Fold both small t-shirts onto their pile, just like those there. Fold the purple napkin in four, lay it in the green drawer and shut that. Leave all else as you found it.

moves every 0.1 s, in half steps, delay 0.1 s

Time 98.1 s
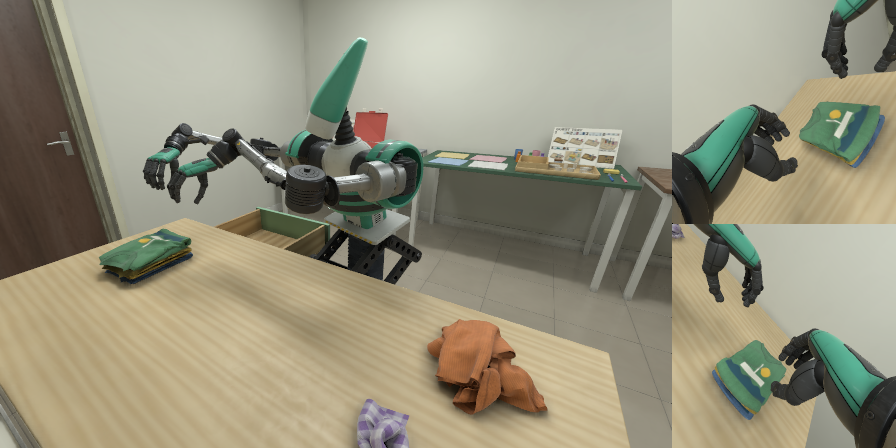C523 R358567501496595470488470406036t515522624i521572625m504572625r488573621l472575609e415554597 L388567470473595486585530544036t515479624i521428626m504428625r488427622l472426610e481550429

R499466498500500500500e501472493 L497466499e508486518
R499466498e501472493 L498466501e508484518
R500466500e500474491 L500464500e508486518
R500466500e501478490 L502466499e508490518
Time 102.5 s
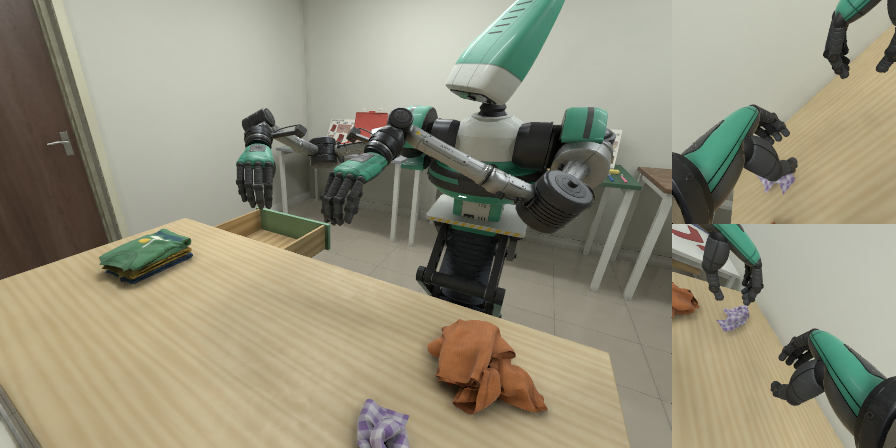C523 R463554412504596472515471405036t515522624i521572625m504572625r488573621l472575609e488544518 L503554390480596480567528568036t515479624i521428626m504428625r488427622l472426610e603547392

R544514480504506500500 L549516473504500495500e545502466
R546518479504506500500 L552518471504500495500
R549518477504508500500 L554518470504500495500
R553522475506508499500 L558522468504500495500
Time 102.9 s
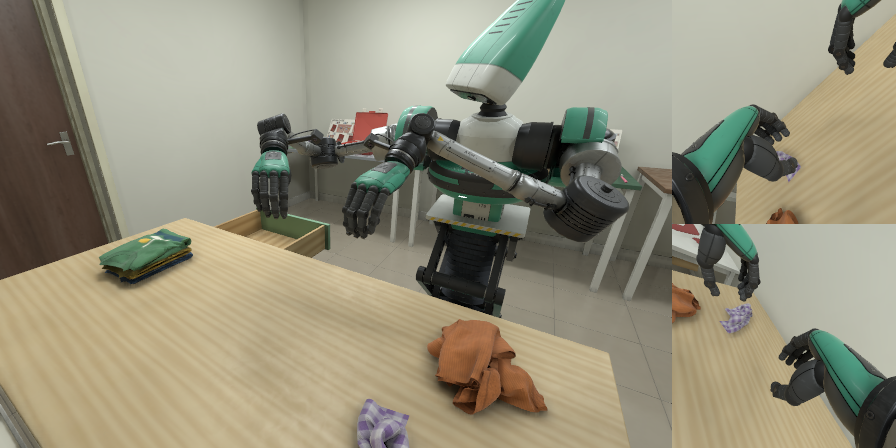C523 R473558407503597475511475404037t514521624i521573625m504572625r488573622l472575609e489545518 L514558384483597482568525569036t515479624i521428626m504428625r488427622l472425610e613548384

R554520474507508501500 L562522463504498495500
R558522472507508501500m500501500l501501500 L564522462506498494500t500501500i500499500m500499500r500499500
R560522471506508499500 L566524463506498494500e563514478
R560524471506508499500l500501500 L568524462506498494500e567512481
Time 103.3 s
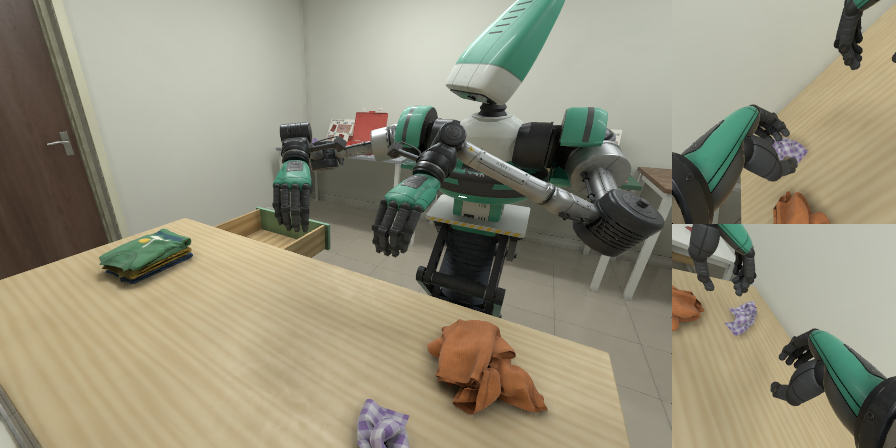C523 R485563402502598480505480402037t514521624i521573625m504573625r488573622l473575609e488547515 L527563377486598486568520571037t515479624i521427626m504427625r488427622l472425610e625553379

R561526470507508501500 L568524462506500494500e569512484
R562524472507508501500 L567524460504500495500l500499500
R562524472506508499500 L569526459506498494500
R560524471506510499500 L570524461506498494500
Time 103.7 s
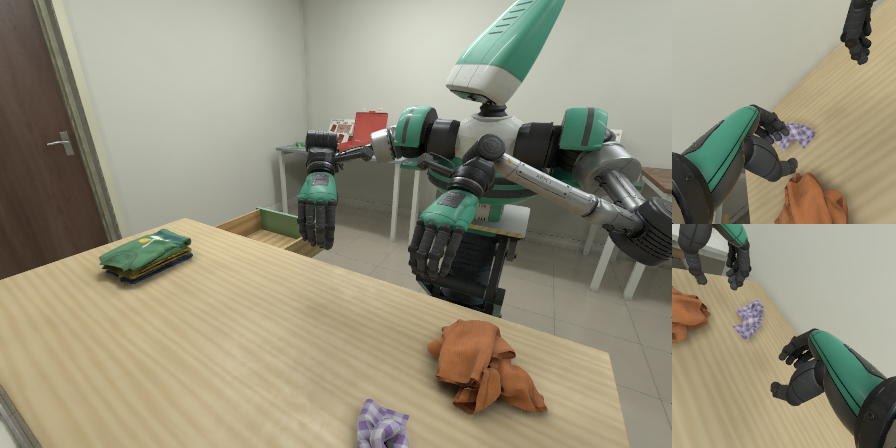C523 R498568396501599485498485401037t514521624i521573625m504573625r488573622l472576609e489551508 L542569368489599489568515572038t515480624i521427626m504427625r487426622l472424610e640556376

R561526470507510501500 L570524461506498494500
R561524470507508501500t501499500i500501500m500501500r500501500 L567524460504500495500i500499500
R560524473507508501500 L565524461504500495500
R556522473507508501500t500499500 L565524464506498494500
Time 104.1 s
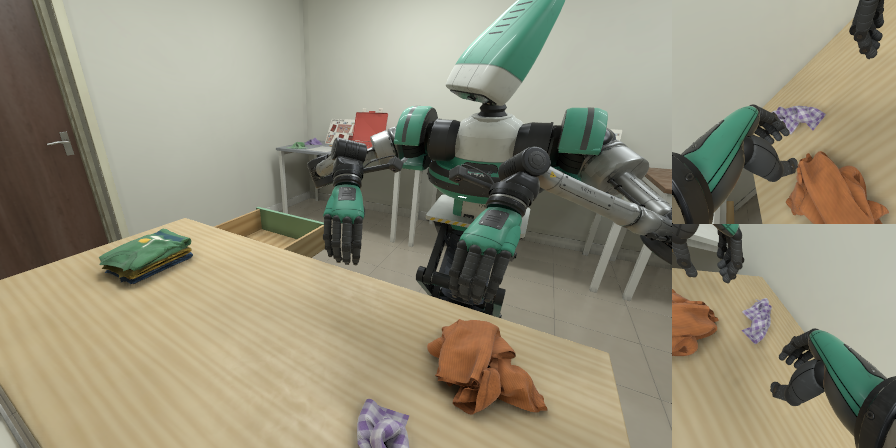C523 R511574389500600490491490401038t515520624i521573625m504574625r488574622l472576609e490555497 L557574360493599493568510573038t515480624i521426626m504427625r488426622l472424610e656557376

R554522474506508499500 L561522466504498495500e561490507
R553522475506508499500 L559522467504498495500
R551520476504508500500 L558520468504500495500
R547520478505506502500l500501500 L554518470504500495500t500501500m500499500r500499500l500499500
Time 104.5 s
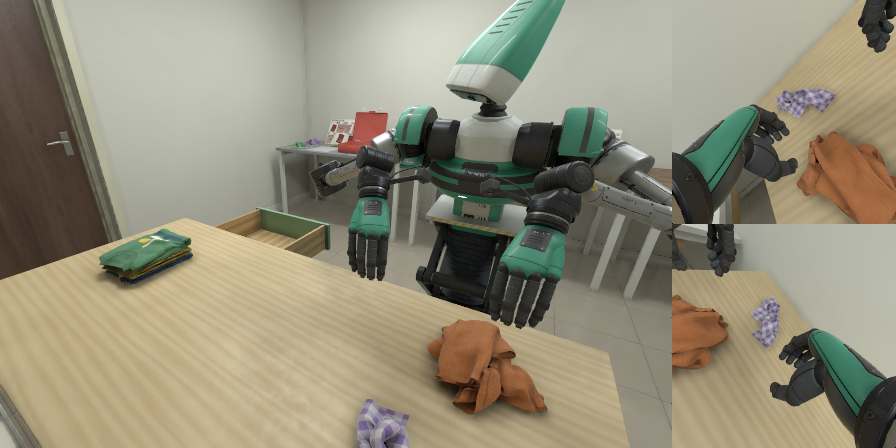C523 R523579384500600495485495401039t515520624i521574625m504574625r488574622l472576609e494559486 L571579352496600496567505574039t515480624i521426626m504427625r488426622l472424610e669556377

R542518481505506502500e515504462 L548516471
R539516483504506500500 L543516474503498498500
R534514483504504500500 L540514477505498497500
R529512486503504501500 L535512480
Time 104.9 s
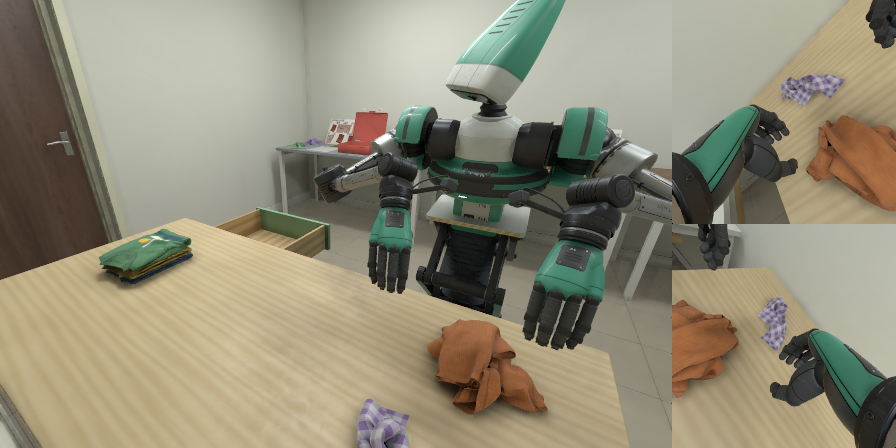C523 R532583380500600499481499402039t515520624i521574625m504574625r488574622l472577609e497560478 L581583347499600499567502574040t514480624i521426626m504426625r487425622l472423610e679554380

R518506492 L519506489
hold
hold
R498500501
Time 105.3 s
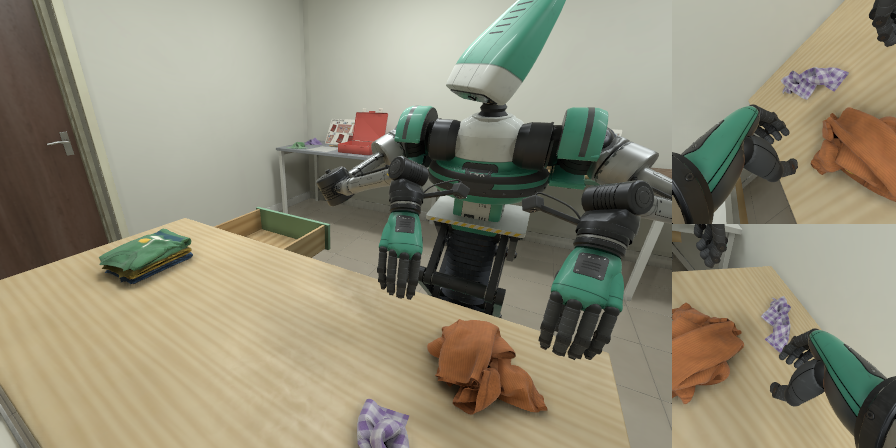C523 R535584378499600500479500402039t515520624i521574625m504574625r488574622l472577609e499561474 L584584345499600500567501574040t514480624i521426626m504426625r487425622l472423610e683553381

L500500500
hold
R500500500 L502500499
R500502500 L502502499
hold
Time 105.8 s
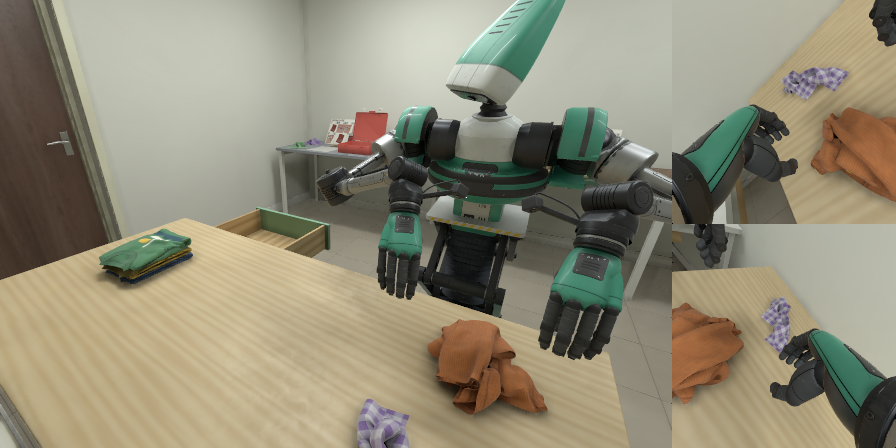C523 R535584378499600500479500402039t515520624i521574625m504574625r488574622l472577609e499561474 L584584344499600500567500574040t514480624i521426626m504426625r487425622l472423610e683553381

hold
hold
R497498502 L493502499500508500500
R492498502 L486508499500516500500
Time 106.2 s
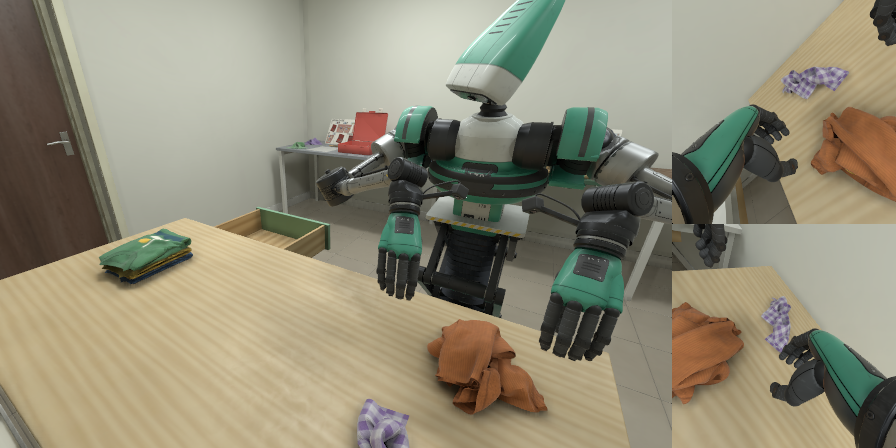C523 R535584378499600500479500402039t515520624i521574625m504574625r488574622l472577609e499562474 L584584344499600500567500574040t514480624i521426626m504426625r487425622l472423610e683554381

R489500504 L480512497500524500500
R487500505 L477514497500526500500
R485500506 L473514497500530500500
R485498506 L470516496500532500500
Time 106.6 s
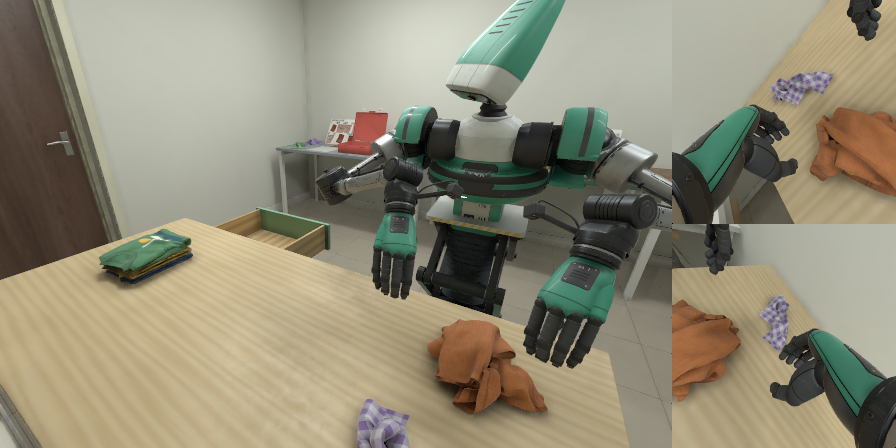C523 R532584379499600500479500402039t515520624i521574625m504574625r488574622l472577609e499561475 L580587344500600500579500561040t514480624i521426626m504426625r487425622l472423610e680555381

R485498506 L469516494498534501500
R483500507 L469518494498534501500
R483500507 L469518494500534500500
R483498507 L469518497500536500500
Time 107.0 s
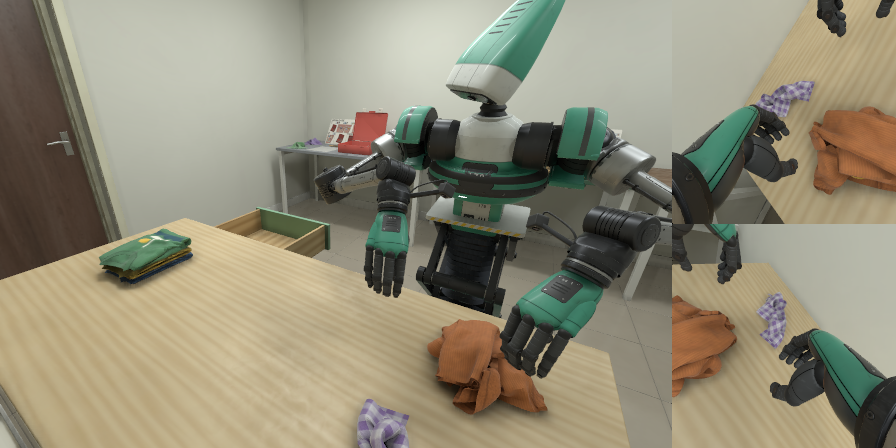C523 R529584380499600500479500402039t515520624i521574625m504574625r488574622l472577609e497561478 L573591342500600500592500538040t514480624i521426626m504426625r487425622l472423610e675557379

R483498507 L469518497499534503500
R485500506 L470516496499532503500
R487500505 L474514494500530500500
R487500505 L476514495500528500500
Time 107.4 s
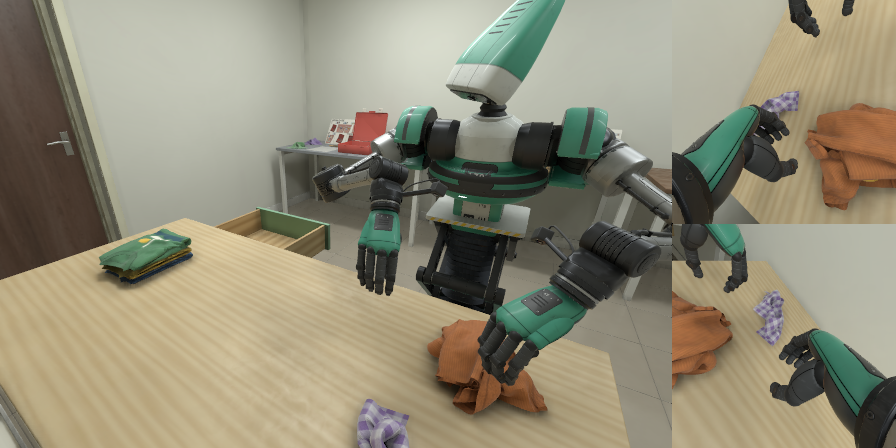C523 R525584382499600500479500402039t515520624i521574625m504574625r488574622l472577609e496561480 L567595341500600500599500514040t515480624i521426626m504426625r487425622l472423610e667559378

R487500505 L480514497500524500500
R491500505 L483510498498520501500
R495498503 L490504499498512501500
Le496494497
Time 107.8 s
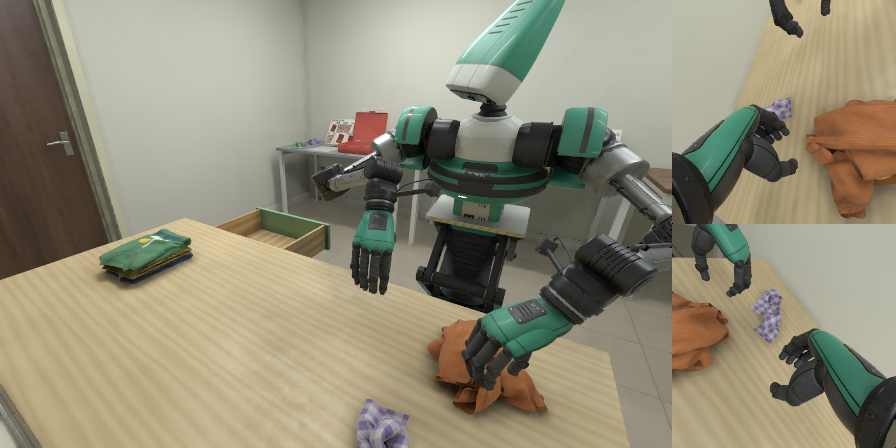C523 R523584383499600500479500402039t515520624i521574625m504574625r488574622l472577609e496561482 L563598341500600500600500498040t515480624i521426626m504426625r487425622l472423610e659560377

hold
hold
L502500503500506500500m500501500
L504500507500514500500t501499500i500502500r500501500l500501500
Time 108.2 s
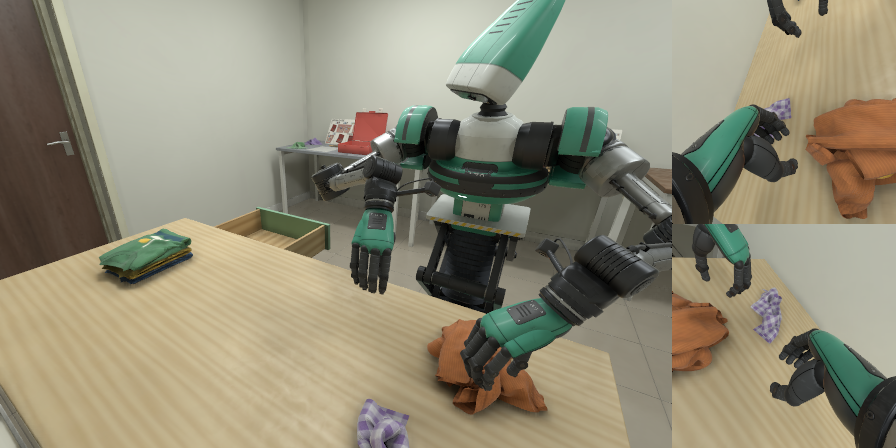C523 R523584383499600500479500402039t515520624i521574625m504574625r488574622l472577609e495560482 L562598341500600500600500496040t515480624i521426626m504426625r487425622l472423610e659559377

L507500508500520500500i500501500
L507500508500522500500t500498500i500502500m500502500r500502500
L507500508500526500500t500496499i500503499l500502500
L508502509500528500500t500498500i500502500m500502500r500502500l500501500
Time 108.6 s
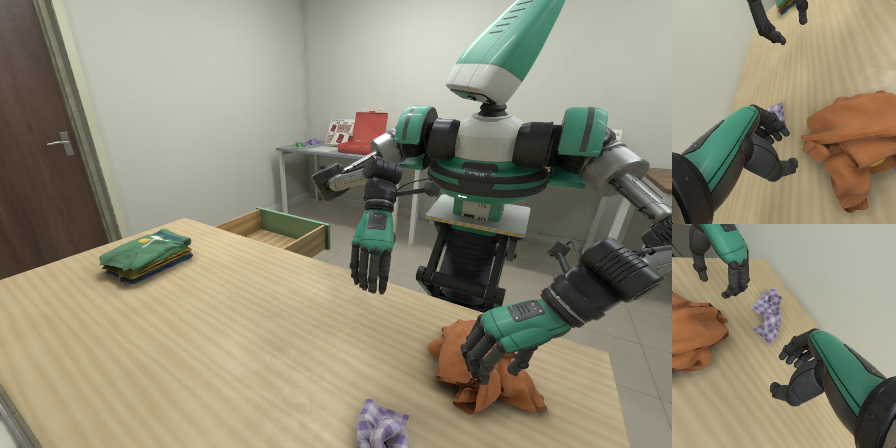C523 R523584383499600500479500402039t515520624i521574625m504574625r488574622l472577609e495560482 L564598342500600500598500481037t515479624i521428626m504428625r488427622l472424610e658559377

L508504509500530500500t500497500i500503500l500502500
L508506509500530500500t500492499i500505499m500502499r500502500l500502500
L506506510500530500500t500499500i500501500m500501500
L506508510502532499500t500496499i500503499m500503499r500502500l500502500
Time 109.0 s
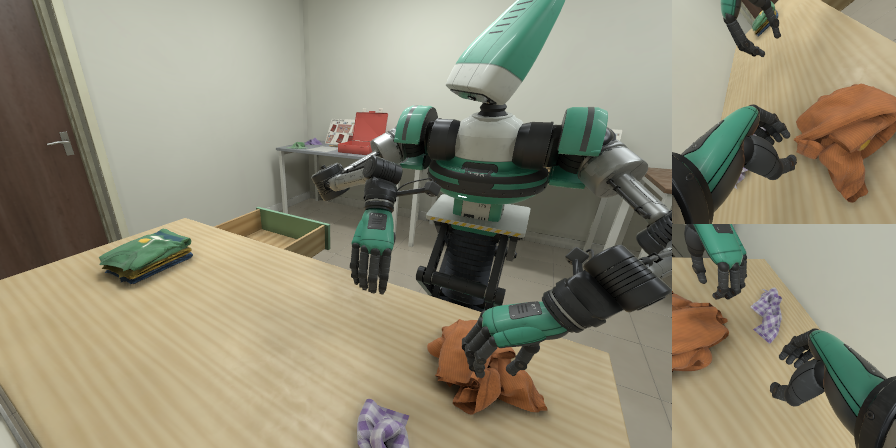C523 R523584383499600500479500402039t515520624i521574625m504574625r488574622l472577609e495560482 L565599344499600499591500459027t515473624i521433625m504430625r488429622l472427610e656560377

L506510510502532499500t500503501i500498501m500501501
L505512509500530500500t500498500i500501500m501500500l500502500
L504512507500528500500t500502501i500499501m500500501r500501500
L503514505500526500500m500501500
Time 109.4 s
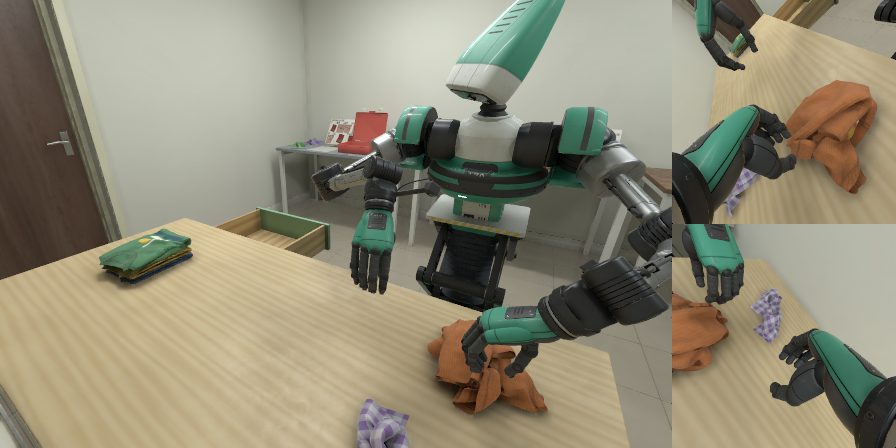C523 R523584383499600500479500402039t515520624i521574625m504574625r488574622l472577609e495560482 L566602346499600500579500439027t515473624i521432625m504431625r488430622l472429610e651560377

L503524505500518500500i500499500
L503534505499512498500
L502538503499510498500
L500534504500508500500
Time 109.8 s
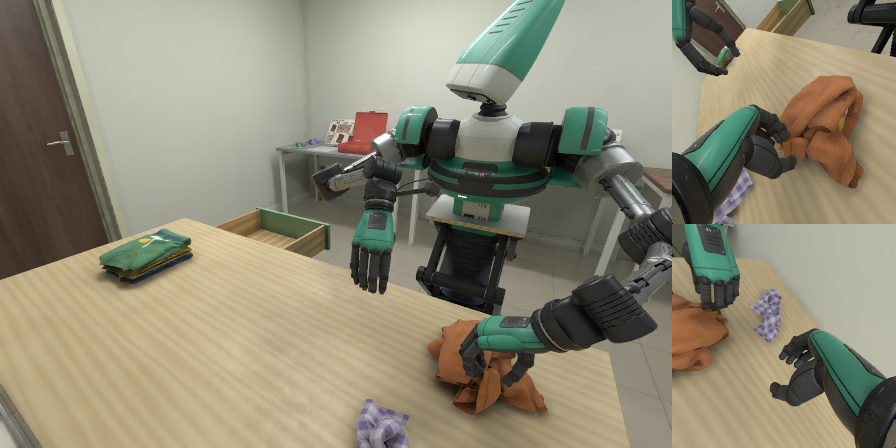C523 R523584383499600500479500402039t515520624i521574625m504574625r488574622l472577609e495560482 L567607347500600500571500430028t515475625i521432625m504432625r488431622l472429610e647560377

L501520502
L501506502500502500500
hold
hold
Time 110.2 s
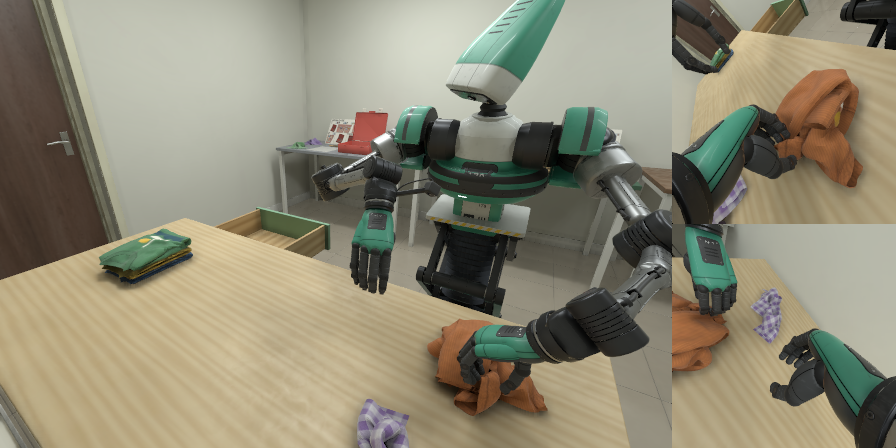C523 R523584383499600500479500402039t515520624i521574625m504574625r488574622l472577609e495560482 L567611348500600500568500427028t515475625i521431625m504432625r488431622l472429610e646562378

L500500500
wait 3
Lt500498500i500501500r500505500l500505500
Lt501491498i500504499m500502499r500506500l500506500
Lt500497500i500501500m500501500r500503500l501503500
Lt500492498i499504499m500503499r500502500l501502500
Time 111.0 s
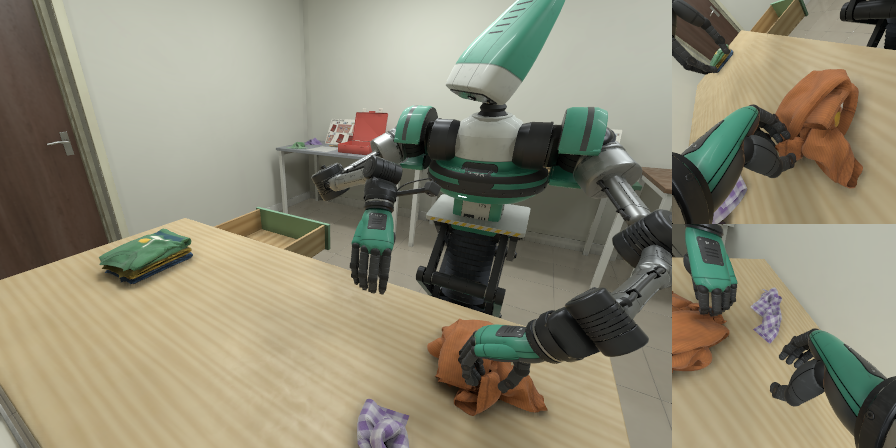C523 R523584383499600500479500402039t515520624i521574625m504574625r488574622l472577609e495560482 L567612348500600500568500427022t516470624i521434625m504433625r488436622l472434610e646562378

Lt499501501i500501501m500501501
Li500499500m500499500r500502500l500502500
Lt500495499i500503500m500501500r500502500l500502500
Lt501500500i500503500m500502500r500499500l500499500
Lt501496499i500502500m500501500r500501500l500501500
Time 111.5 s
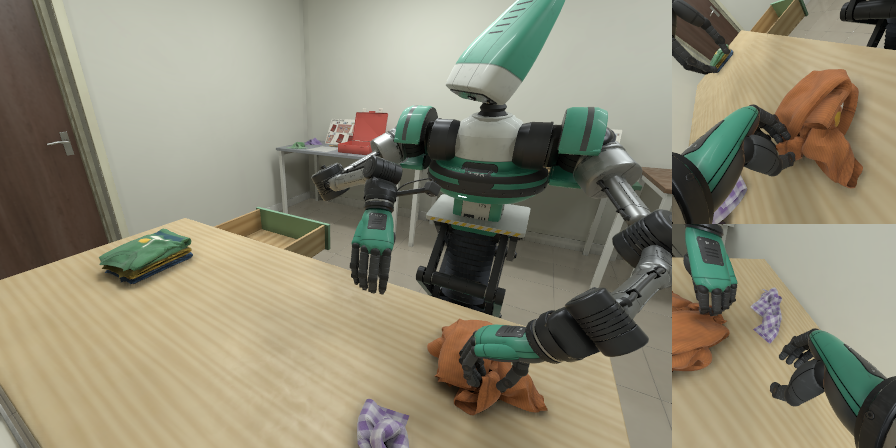C523 R523584383499600500479500402039t515520624i521574625m504574625r488574622l472577609e495560482 L567612348500600500568500427019t515468624i521435625m504433625r488438622l473436610e646562378

Lt501490497i500505498m500503499r500502500l500502500
Lt499500501i500503500m500504500r500502500
hold
Lt499504501i500498500m500499500r500502500l500502500
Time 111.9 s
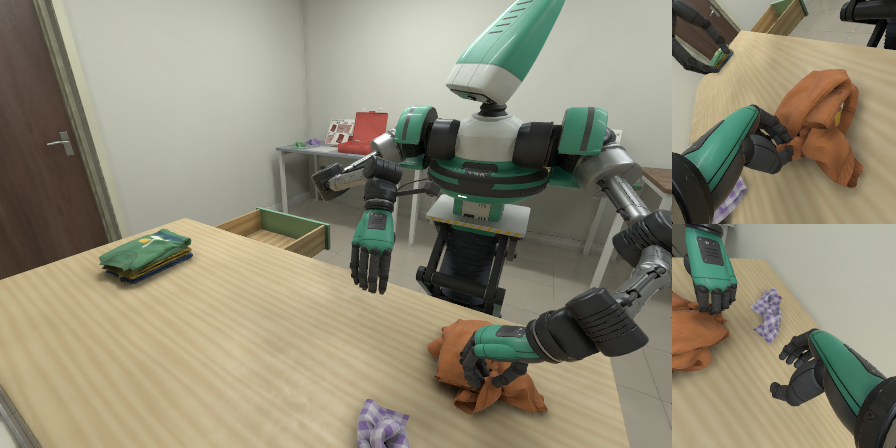C523 R523584383499600500479500402039t515520624i521574625m504574625r488574622l472577609e495560482 L567612348500600500568500427008t516461622i521440624m504437625r488439622l473438610e646562378

Lt501491497i500504498m500502499r500504500l500503500
Lt502485495i500506498m500504499l500503500
Lt500501501i500501501m500504501r500501500l500501500
Li500499502m500503501
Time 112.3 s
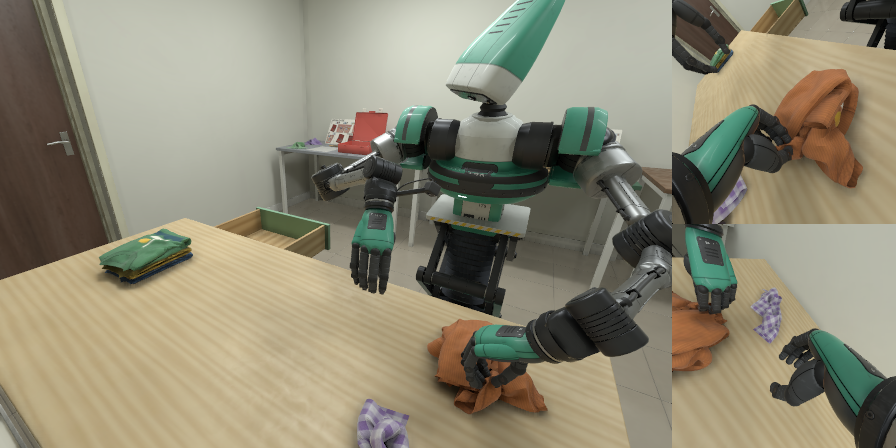C523 R523584383499600500479500402039t515520624i521574625m504574625r488574622l472577609e495560482 L567612348500600500568500427001t516458622i521443624m504440624r488443622l472441610e646562378

Lt500504501i500498500m500499500r500501500l500501500
Lt501491498i500504499m500502499r500503500l500503500
Lt502483494i499508497m500504498
Lt499503502i500499501m500501501r500503500l500503500
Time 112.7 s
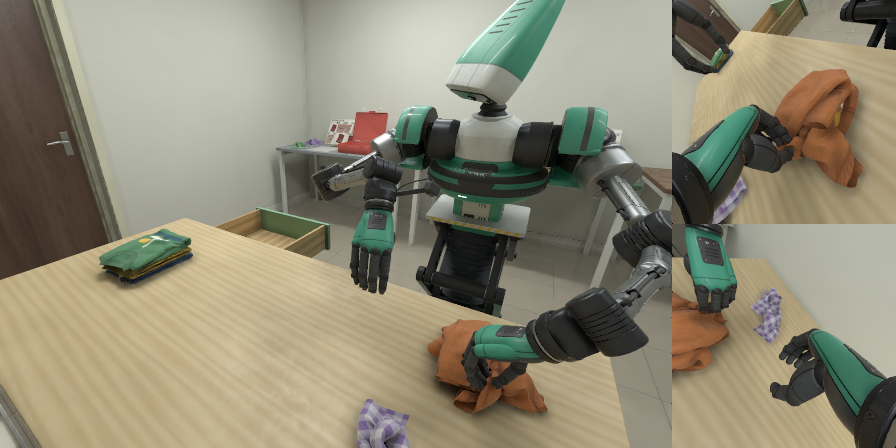C523 R523584383499600500479500402039t515520624i521574625m504574625r488574622l472577609e495560482 L567612348500600500568500427003t516460623i521442624m504442625r488444622l472442610e646562378

Lt499506502i500498501m500503501r500506500l500506500
Lm500503501l500506500
Lm500505500r500506499l501506499
Lm500505500
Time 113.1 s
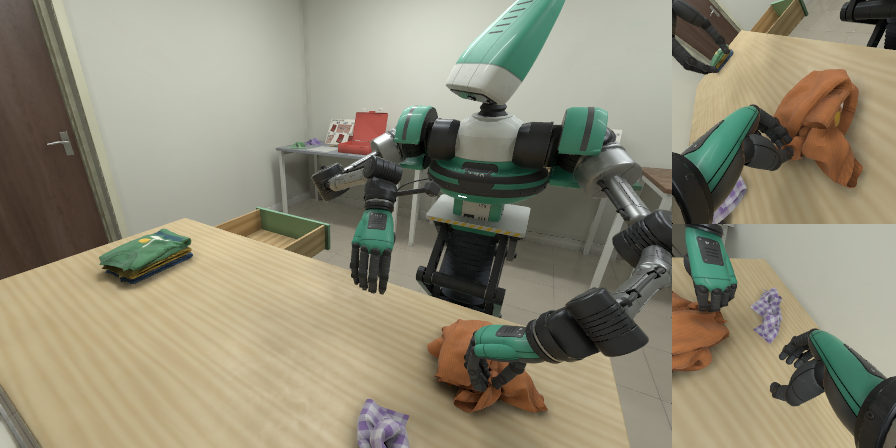C523 R523584383499600500479500402039t515520624i521574625m504574625r488574622l472577609e495560482 L567612348500600500568500427004t515462624i521441625m504446625r487450622l472448610e646562378

Lm500505500r500502500
Lt500499500i500501500r500498500l500499500
Lt501490497i500505498m500501498l500498500
Lt502482494i500509497m500503497r500499500
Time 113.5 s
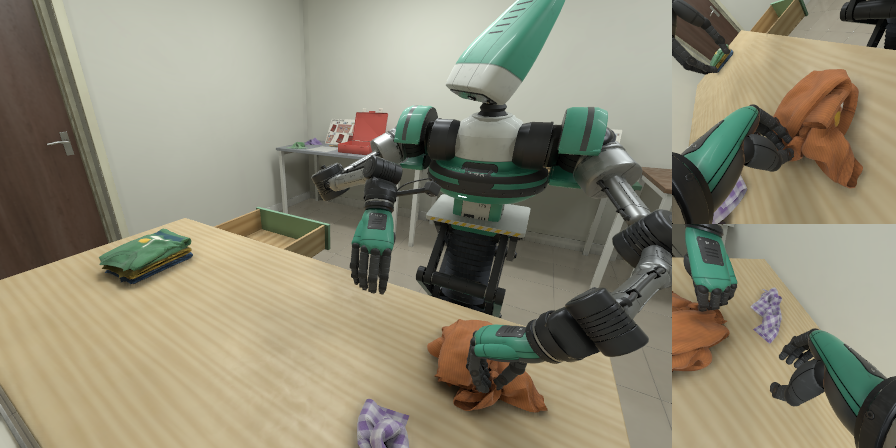C523 R523584383499600500479500402039t515520624i521574625m504574625r488574622l472577609e495560482 L567612348500600500568500427002t515463625i521441626m504451626r487453622l473451609e646562378

Lt502479492i499510497m501505497
hold
Li499509497
Lm500506497
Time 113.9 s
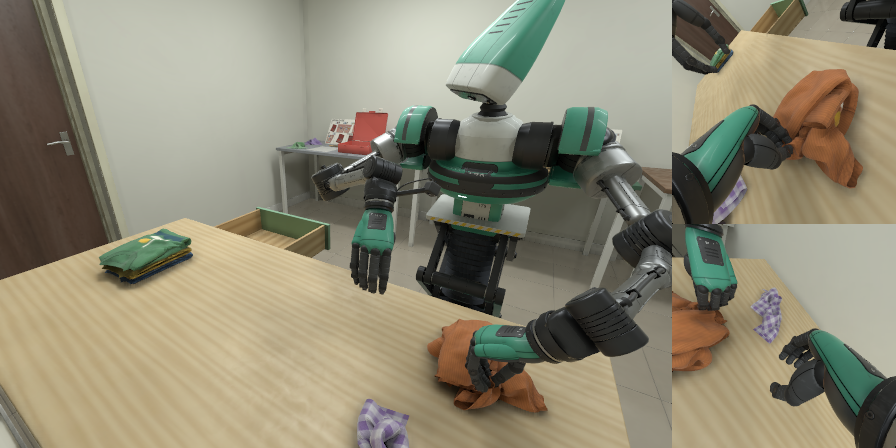C523 R523584383499600500479500402039t515520624i521574625m504574625r488574622l472577609e495560482 L567612348500600500568500427000t516458624i521444625m505449625r487452621l473449609e646562378

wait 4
L498498501
hold
hold
hold
L502498499t501485494i500508497m500505498r500499500
Lt501492497i500505499m500500499r500496500l499496501
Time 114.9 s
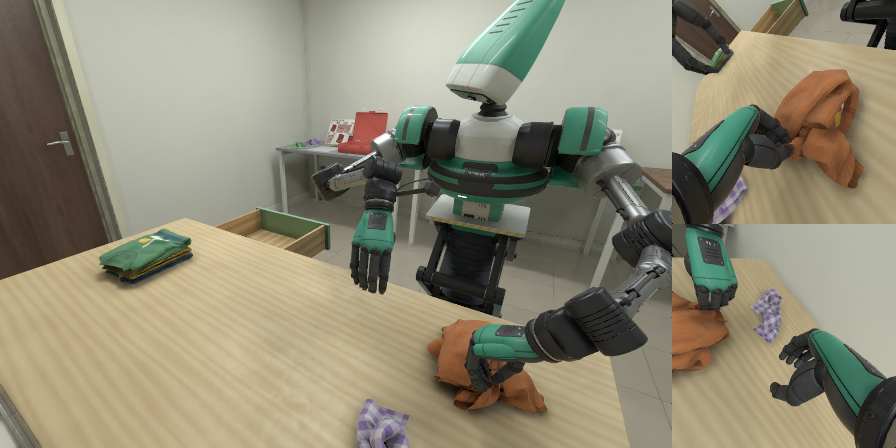C523 R523584383499600500479500402039t515520624i521574625m504574625r488574622l472577609e495560482 L567611348500600500568500427000t516458624i521444625m504450625r487452621l473449609e646562378

L503500498t500506500i500496500m500491500r500489501l499491500
Lt499505501i500499500m501494500r500492500l500493500
L503500498t499512501i500494500m501489500r500492500l500493500
Lt500505501i500498500m500496500r500497500l500495500
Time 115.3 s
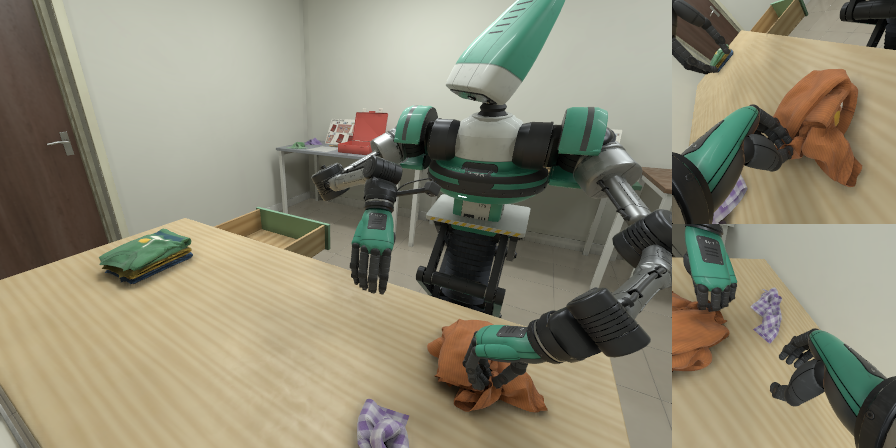C523 R523584383499600500479500402039t515520624i521574625m504574625r488574622l472577609e495560482 L567611347500600500568500427004t515461624i521442625m504443625r487443622l472442609e646562378

L502498499t500508500i500493500m500493500r500492500l500492500
L503498501t500510500i500489500m500490500r500491500l499488500
Lt500512500i500488500m500489500r500490500l500489500
L502502499t500508500r500492500l501492500
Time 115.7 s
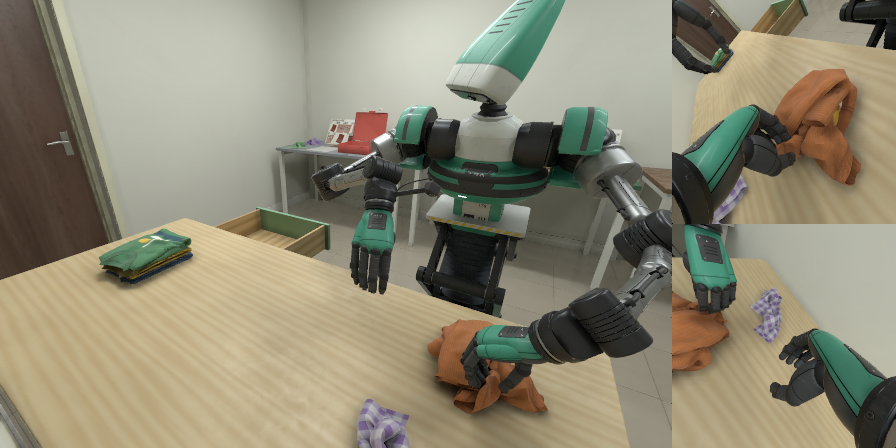C523 R523584383499600500479500402039t515520624i521574625m504574625r488574622l472577609e495560482 L568611347500600500568500427023t515472624i521434625m504434625r487435622l472433609e646562378

L502506499r500495500l501496500
L501510502
L501514502
L500516500e502500499
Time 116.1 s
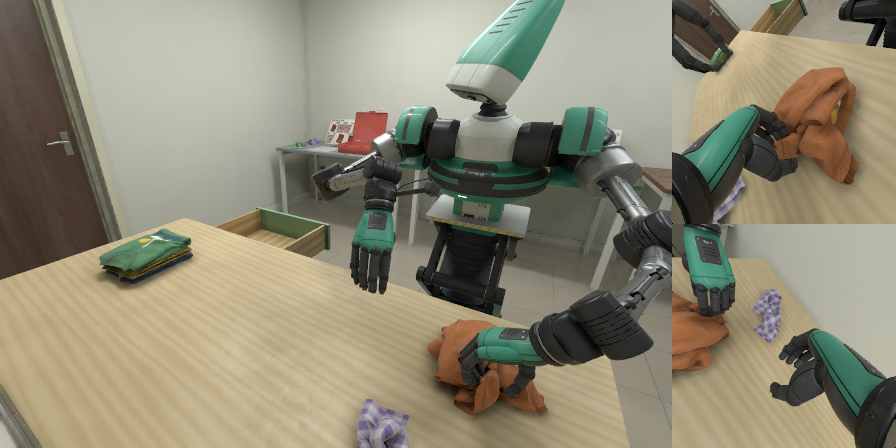C523 R523584383499600500479500402039t515520624i521574625m504574625r488574622l472577609e495560482 L568613347500600500568500427038t515479624i521427625m504427625r487427622l472425609e646562378

L500514500
L502512499
hold
hold
